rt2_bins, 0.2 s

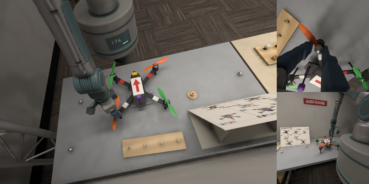R 522 -193 117, 1 0 -100, -99 -10 -1, 31. Base. Camera 790 -118 684, -45 10 -89, 45 89 -12

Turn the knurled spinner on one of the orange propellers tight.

0 130 124 129 128 129 214 166 128 128 128
